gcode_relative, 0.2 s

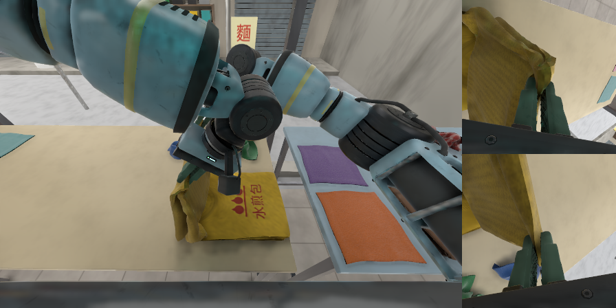R 559 95 1115, 0 61 -79, 0 79 61, 7. L 357 97 1114, 0 61 -79, 1 79 61, 6. Base. Head 0 45. Camera 155 0 1389, 71 0 -71, 0 -100 0

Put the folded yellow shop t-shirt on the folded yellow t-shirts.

T1 G91 G1 X-0.3 Y-17.8 Z-16.8 A-2.5 B0.1 C0.0 S6.2
T2 G91 G1 X-0.3 Y-17.0 Z-16.6 A-2.4 B0.2 C-0.2 S4.1
